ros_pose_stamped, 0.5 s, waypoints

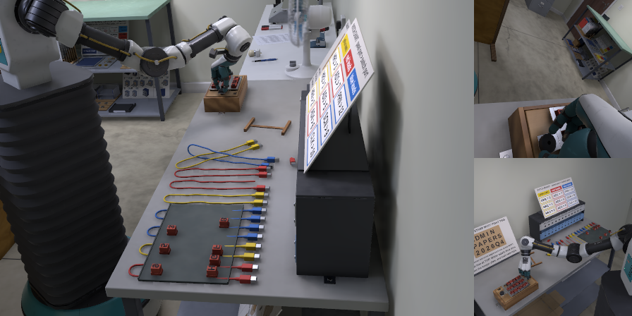R 560 -291 928, 0 0 -100, 9 100 0, 13, tips 15 28 124, 16 68 125, 6 43 74, -10 40 66, -21 39 60. Base. Camera -581 -1591 1570, 59 65 -48, 71 -70 -7
pose: {position: {x: 0.5600, y: -0.2909, z: 0.9283}, orientation: {x: 0.044, y: 0.999, z: -0.002, w: 0.001}}
gripper: {position: 0.0131}
thumb: {thumb_x: 0.0154, thumb_y: 0.0277, thumb_z: 0.1245}
index: {index_x: 0.0156, index_y: 0.0683, index_z: 0.1251}
middle: {middle_x: 0.0061, middle_y: 0.0432, middle_z: 0.0737}
ring: {ring_x: -0.0096, ring_y: 0.0400, ring_z: 0.0661}
little: {little_x: -0.0210, little_y: 0.0387, little_z: 0.0598}
base: {forward: 0.0000, left: 0.0000, turn_left: 0.000}

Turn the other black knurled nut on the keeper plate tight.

pose: {position: {x: 0.5596, y: -0.2911, z: 0.9274}, orientation: {x: 0.153, y: 0.988, z: -0.001, w: 0.000}}
gripper: {position: 0.0000}
thumb: {thumb_x: 0.0154, thumb_y: 0.0359, thumb_z: 0.1228}
index: {index_x: 0.0154, index_y: 0.0627, index_z: 0.1243}
middle: {middle_x: 0.0060, middle_y: 0.0434, middle_z: 0.0740}
ring: {ring_x: -0.0096, ring_y: 0.0400, ring_z: 0.0651}
little: {little_x: -0.0212, little_y: 0.0391, little_z: 0.0594}
